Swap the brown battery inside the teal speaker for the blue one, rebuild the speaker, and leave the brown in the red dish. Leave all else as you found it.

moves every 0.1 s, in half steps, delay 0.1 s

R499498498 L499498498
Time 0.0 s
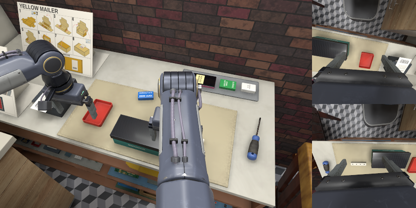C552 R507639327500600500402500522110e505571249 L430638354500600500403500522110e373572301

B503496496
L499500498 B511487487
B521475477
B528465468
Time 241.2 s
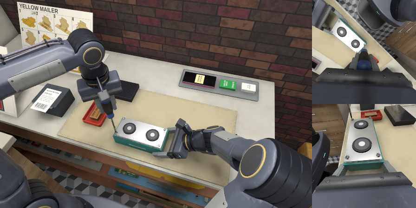C552 R494680348423558527533500594090e544584283 L457631353500600499409500460029e392571309

L496498501500396500500
L497500499501406502500
L497508499501442502500
L499514498
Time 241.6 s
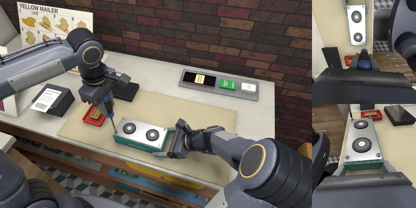C552 R494680348423558527533500594090e544584283 L456631353500600499463499407029e392570308

L498510497500496500500
hold
hold
hold
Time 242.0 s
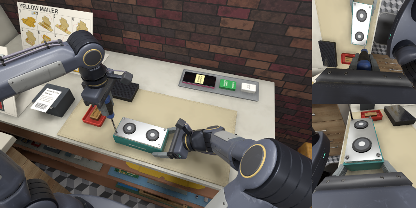C552 R494680348423558527533500594090e544584283 L456632353500600500472500404029e392570308

L499506498500544500500
L502506499500588500500
L502506499498604501500
L502506496500608500500
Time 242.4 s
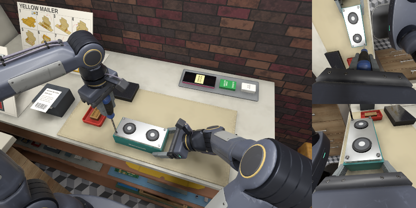C552 R494680348423558527533500594090e544585283 L457632353500600500436500423029e392570308

L499506496500608500500
L499506496500606500500
L499508496498604501500
L499508496498606501500e495504511
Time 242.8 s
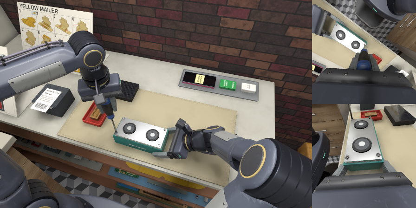C552 R494680348423558527533500594090e544584283 L457632353500600500400500492029e392571309

L498508494500604500500e494504512
L498508494500606500500e495502506
L498508494498608501500
L497508495498604501500
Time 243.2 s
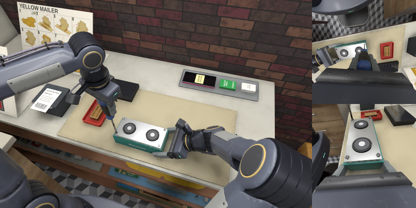C552 R494680348423558527533500594090e544584283 L457632352500600501424500565029e390571310

L497508495497606499500
L495508496498606501500
L495508496498606501500
L495508496498604501500
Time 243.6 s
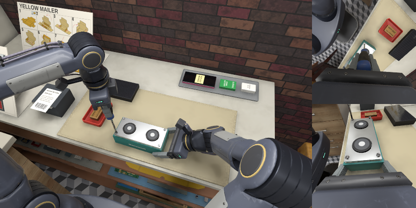C552 R494680348423558527533500594090e544584283 L457632352500600500492500600029e390571311

L495508496498606501500
L493508497498606501500
L493508497498604501500
L494508499498604501500
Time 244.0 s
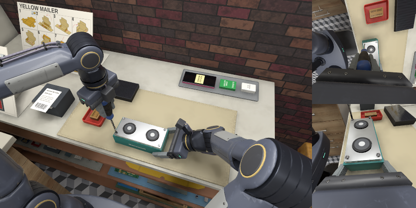C552 R494680348423558527533500594090e544584283 L456632352500600500572500569029e389572311

L494508499498604501500
L496508501498606501500
L496508501498606501500
L496506501498598501500
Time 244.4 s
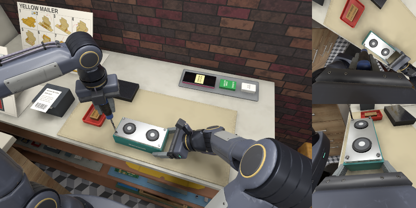C552 R494680348423558527533500594090e544584283 L456632352500600500600500508029e388572312

L497500499501562502500
L498492497501518502500
L498492497500462500500
L498494497500418500500
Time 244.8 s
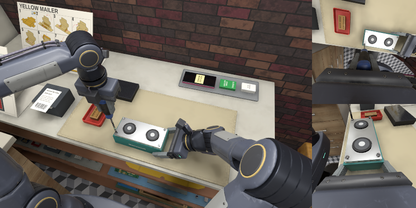C552 R494680348423558527533500594090e544584283 L456632352500600500598500478029e388573312

L499498496500400500500
L501498494500398500500
L501498494500398500500
L502498496500398500500
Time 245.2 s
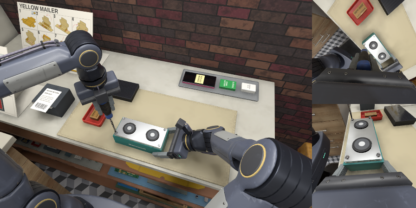C552 R494680348423558527533500594090e544584283 L456631352500600500587500550029e388572311

L501500497500396500500
L503498498500398500500
L503498498500396500500
L502500499500396500500
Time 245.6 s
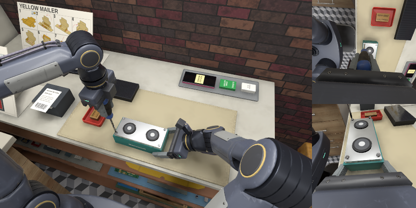C552 R494680348423558527533500594090e544584283 L456631351500600500516500599029e389571311

L502500499500398500500
L502498499500396500500
L501498502500398500500
L501498502500396500500
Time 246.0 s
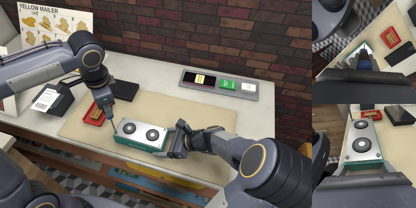C552 R494680348423558527533500594090e544584283 L457631352500600500451500587029e390571310

L500498500500396500500
L500498500500398500500
L498498501502396499500
L498498501502398499500
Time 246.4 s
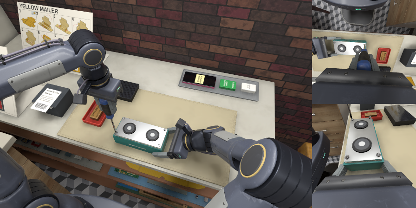C552 R494680348423558527533500594090e544584283 L457631352500600500401500517029e391571310

L498498501500396500500
L498500501500396500500
L496500501500398500500
L496498501500398500500
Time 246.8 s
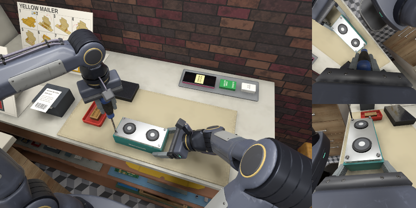C552 R494680348423558527533500594090e544584283 L457632353500600500413500450029e392571309

L497498499500396500500
L496500498500404500500
L496506498500440500500
L499512498
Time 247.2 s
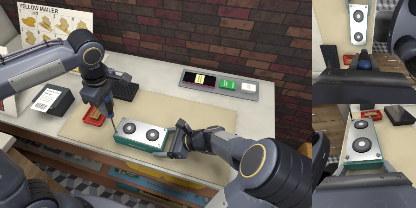C552 R494680348423558527533500594090e544584283 L456632353500600499468499405029e392570309

L498510497
L499508498500500500500
hold
L499508498
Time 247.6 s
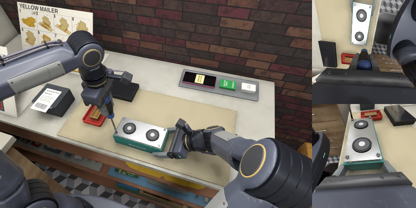C552 R494680348423558527533500594090e544584283 L456632353500600500472500404029e392570308

L499508498500508500500
L499508498500544500500
L501508497500584500500
L502508496500602500500
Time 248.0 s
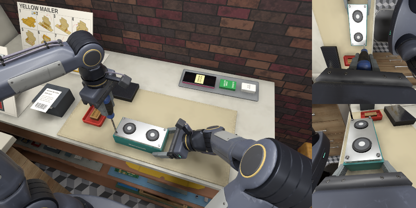C552 R494680348423558527533500594090e544584283 L457632353500600500451500413029e392570308

L502508496500606500500
L502508496498606501500
L502508496498608501500
L499508496499606498500
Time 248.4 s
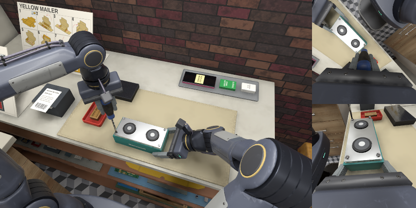C552 R494680348423558527533500594090e544584283 L457632353500600500404500472029e392571309

L498508494499606498500
L498508494500606500500
L498508494498606501500
L498508494498604501500e495504511
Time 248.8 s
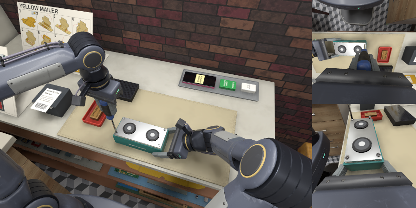C552 R494680348423558527533500594090e544584283 L457632352500600501417500556029e391571310

L497508495498606501500
L497508495497606499500
L497508495498604501500
L497508495498606501500
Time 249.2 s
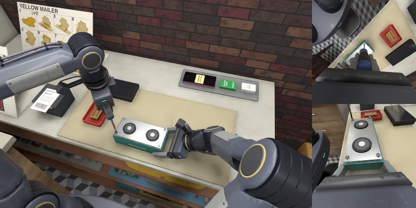C552 R494680348423558527533500594090e544584283 L457632352500600501481499598029e390571311

L495508496498608501500
L493508497498606501500
L493508497498604501500
L494508499498608501500
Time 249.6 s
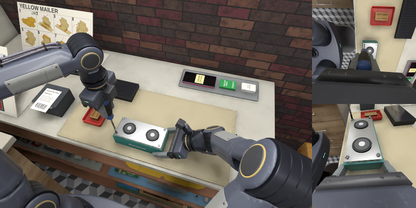C552 R494680348423558527533500594090e544584283 L456633352501600500556499583029e389572311

L494508499498608501500
L494508499498606501500
L496508501498606501500
L496508501499604503500
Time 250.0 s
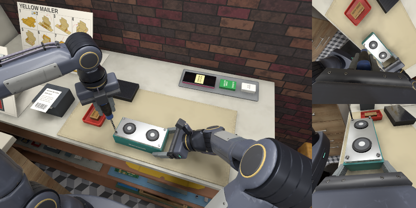C552 R494680348423558527533500594090e544584283 L456633352501600500598499518029e388572311

L497508499499598503500
L497500499498560501500
L497494499498514501500
L498492497500462500500
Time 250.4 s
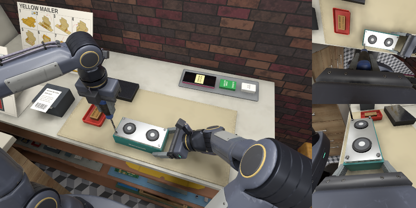C552 R494680348423558527533500594090e544584283 L456632352500600500596499473029e388572312

L497494495500420500500
L499498496500400500500
L501498494500398500500
L502498496500398500500
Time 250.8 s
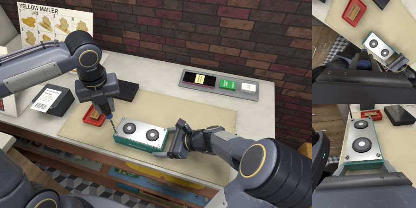C552 R494680348423558527533500594090e544584283 L456632352500600500595500532029e388572311

L502498496500396500500
L502500496500398500500
L501500497500398500500
L502498499500398500500
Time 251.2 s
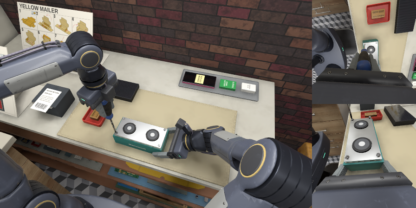C552 R494680348423558527533500594090e544584283 L456632351500600500544500590029e389572310

L502498499498398501500
L502498499498398501500
L502498499500398500500
L500500500502398499500
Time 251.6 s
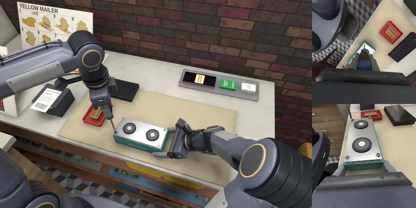C552 R494680348423558527533500594090e544584283 L457632351500600499459501591029e390571310

L501500502500396500500
L501498502500396500500
L500498500500398500500
L498498501500396500500
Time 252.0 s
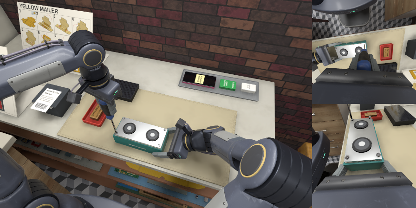C552 R494680348423558527533500594090e544584283 L457632352500600500407500536029e391571310

L498498501500394500500
L498498501500396500500
L498498501500398500500
L497498499500398500500
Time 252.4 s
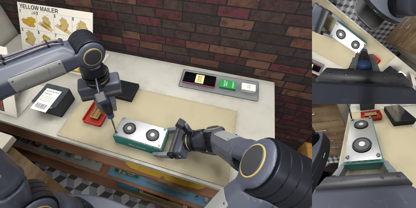C552 R494680348423558527533500594090e544584283 L457632353500600499409500459029e392571309

L496500501500396500500
L496500501500396500500
L496500498501404502500
L496506498501440502500
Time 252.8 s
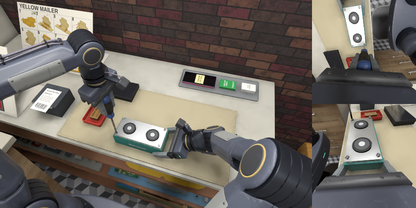C552 R494680348423558527533500594090e544584283 L456632353500600499463499407029e392570308

L499512498
L498510497
L499508498500500500500
hold
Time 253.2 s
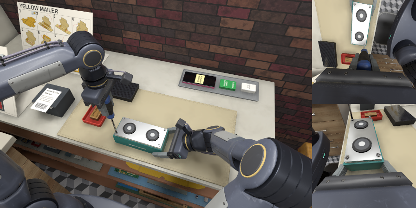C552 R494680348423558527533500594090e544584283 L456633353500600500471500404029e392570308

hold
L499508498500544500500
L501508497500586500500
L501508497498604501500
L501508497498606501500
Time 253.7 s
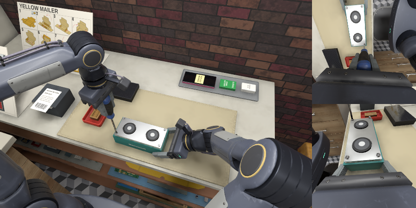C552 R494680348423558527533500594090e544584283 L457633353500600500444500417029e392570308

L501508497498604501500
L501508494500602500500
L501508494500604500500
L499508496498604501500e495504511
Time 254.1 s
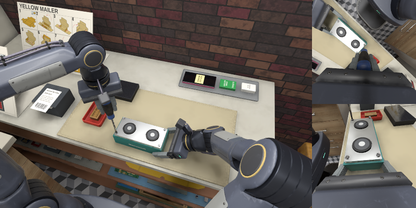C552 R494680348423558527533500594090e544584283 L457633353500600500402500479029e392571309

L499508496498604501500e495504511
L498508494497604499500e495504506
L497508492500604500500
L495508493498604501500
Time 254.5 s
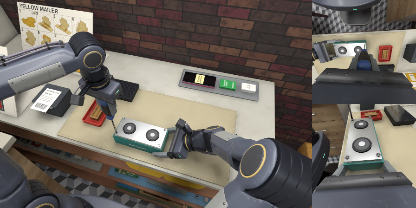C552 R494680348423558527533500594090e544584283 L457633352500600500421500561029e390571310

L497508495498606501500
L497508495498604501500
L495508496498604501500
L495508496498604501500
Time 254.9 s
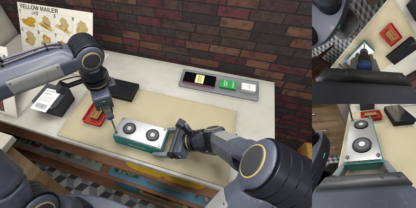C552 R494680348423558527533500594090e544584283 L457633352500600501486499599029e389572310

L495508496498606501500
L495508496498604501500
L494508499498602501500
L494508499498604501500
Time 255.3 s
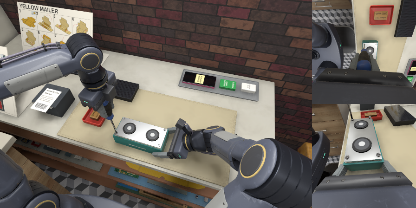C552 R494680348423558527533500594090e544584283 L456633352501600501559499581029e388572311

L494508499499604503500
L496508498499604503500
L496508501499606503500
L496508501498600501500
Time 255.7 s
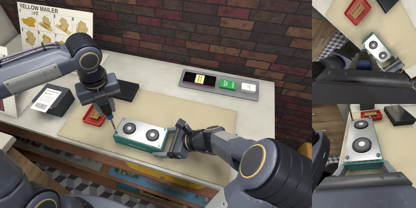C552 R494680348423558527533500594090e544584283 L456633352501600501599499516029e388572311

L497508499498562501500
hold
hold
hold
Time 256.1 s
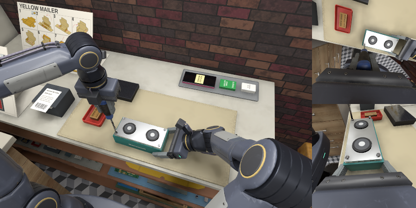C552 R494680348423558527533500594090e544584283 L456633352501600500598499482029e388572312

L496506498498492501500
L496500498498480501500
L499484498498480501500
L499468498499486503500
